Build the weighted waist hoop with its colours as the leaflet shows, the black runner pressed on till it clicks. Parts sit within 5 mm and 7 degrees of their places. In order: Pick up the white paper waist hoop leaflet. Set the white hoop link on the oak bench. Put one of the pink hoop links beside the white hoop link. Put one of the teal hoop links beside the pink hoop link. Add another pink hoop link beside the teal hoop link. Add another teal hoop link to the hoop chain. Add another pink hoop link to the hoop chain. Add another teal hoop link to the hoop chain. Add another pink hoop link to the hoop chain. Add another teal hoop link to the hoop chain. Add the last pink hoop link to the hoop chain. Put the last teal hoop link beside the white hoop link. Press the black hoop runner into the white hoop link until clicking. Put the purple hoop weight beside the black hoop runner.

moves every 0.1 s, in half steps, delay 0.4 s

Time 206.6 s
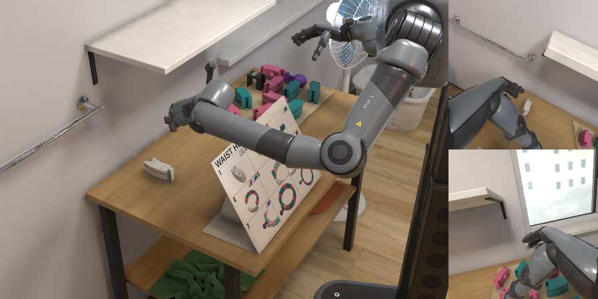C535 R569726737426561472451479584096t517487622i529606624m506607625r482607621e679682673 L476711607515561578597474502096t517513622i529394624m506393625r482393621e564687517

hold
B500500506
B500500521
R498500499 L500500497 B500500540
B500500552
B500500552
B500500540
B500500521
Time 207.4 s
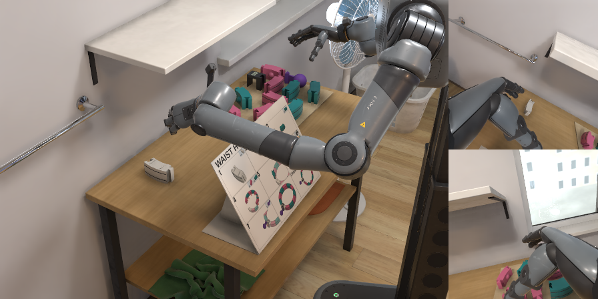C535 R561727733427561468446479581096t517487622i529606624m506607625r482607621e675682675 L476711599511561578596474507096t517513622i529394624m506393625r482393621e569687514

hold
R503502506 L501498507
hold
hold
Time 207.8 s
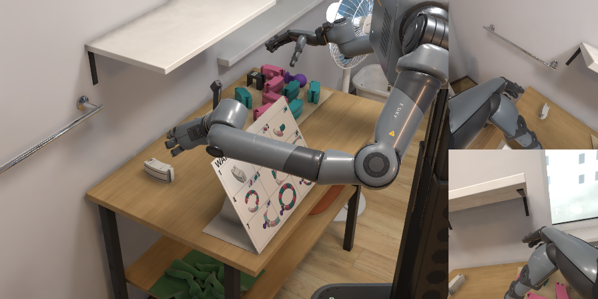C535 R546726723432561459437479574096t517487622i529606624m506607625r482607621e666682680 L478711579501561579595474519096t517513622i529394624m506393625r482393621e580687507

R500498497
hold
hold
hold
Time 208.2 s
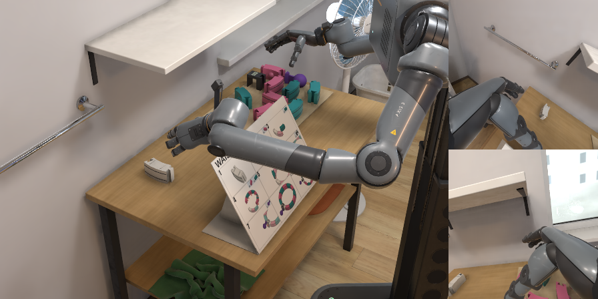C535 R546727724432561459437479574096t517487622i529606624m506607625r482607621e666682680 L478711580501561579595474519096t517513622i529394623m506393625r482393621e580687507

hold
L500498500501498499500
L499494501507496499500
L497488503511492497500
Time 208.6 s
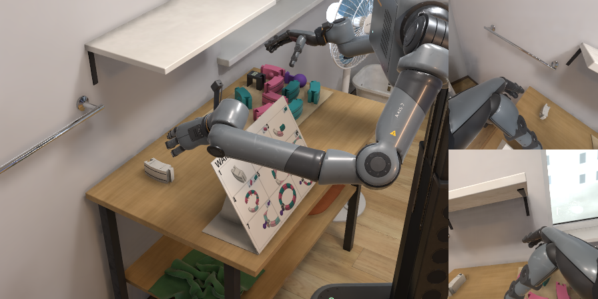C535 R546726724432561460437479574096t517487622i529606624m506607625r482607621e666682680 L478711580501561579595474519096t517513622i529394623m506393625r482393621e580687507

L496482504517488495500e504502499
L494476506523484495500e506500497
L494470506528482492500e509504497
L493464504536478491500e510506499
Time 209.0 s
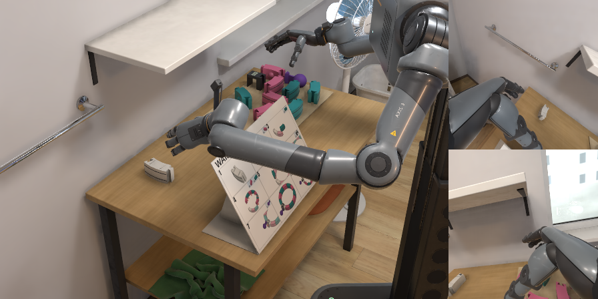C535 R546726724432561459437479574096t517487622i529606624m506607625r482607621e666682680 L477709580499557582594472521096t517513622i529394623m506393625r482393621e581687507

L490458501541474488500e513506499
L487452498547472486500e514506500
L489448494553470483500e516508502
L488444487560470482500e518510502
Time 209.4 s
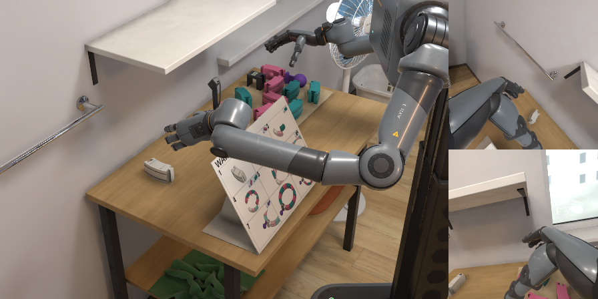C535 R546726724432561459437479574096t517487622i529606624m506607625r482607621e666682680 L476702582490538592589462526096t517513622i529394623m506393625r482393621e583688507

L486440480566468479500e520510501
L487438471571468476500e520510501
L488438461577468474500e523510501
L489442450583468471500e525510501
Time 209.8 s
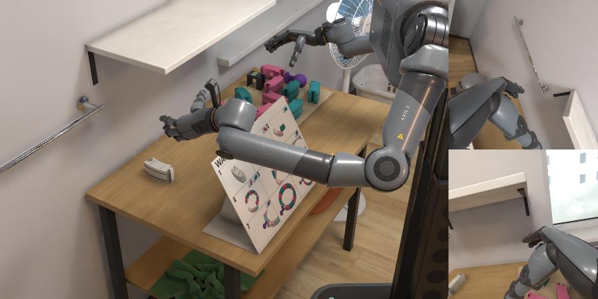C535 R546726724432561459437479574096t517487622i529606624m506607625r482607621e666682680 L472689580471502596577441524096t517513622i529394623m506393625r482393621e586689507

L489444442588468471500e525510501
L492450433593470470500e527512502
L495456425598472470500e528512504
L501466419603474472500e530510502
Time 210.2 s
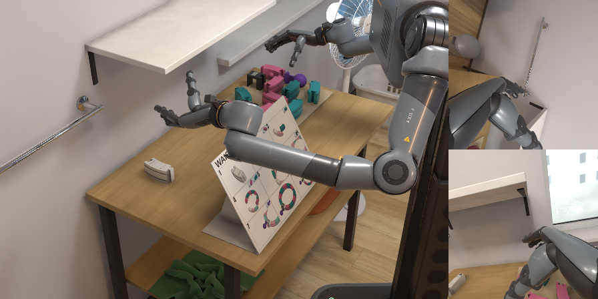C535 R546726724432561459437479574096t517487622i529606624m506607625r482607621e666682680 L469674571446460574559419499096t517513622i529394623m506393625r482393621e591691506

L504476414604476473500
L507484411608478474500
L511492410611480477500
L516502413614482480500e534514512
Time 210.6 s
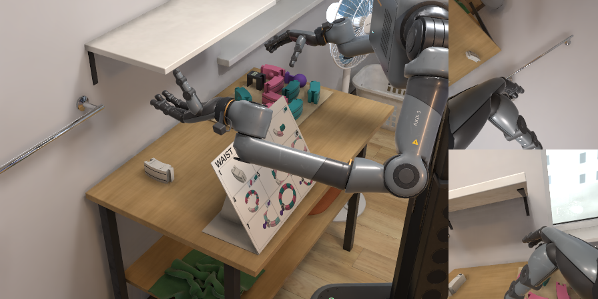C535 R546726724432561459437479574096t517487622i529606624m506607625r482607621e666682680 L467664553424439519546427450096t517513622i529394623m506393625r482393621e597693506

L519510416614482483500e532512511
L523516420613482489500e532510508
L527522424613482492500e531508506
L529526429613482494500e531506506
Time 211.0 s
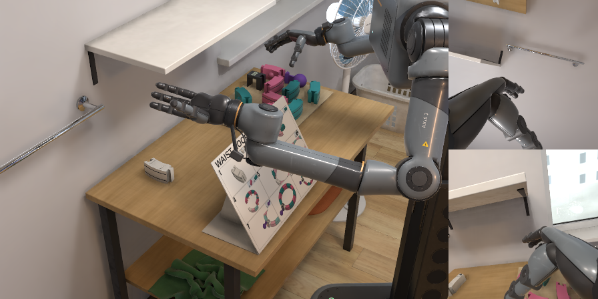C535 R546726724432561459437479574096t517487622i529606624m506607625r482607621e666682680 L469663531416462462548479415096t517513622i529394623m506393625r482393621e603695506

L531528434612480499500e531504506
L534530440607478503500e530504505
L535530444603476507500e530504505
L534530449600476510500e527502505
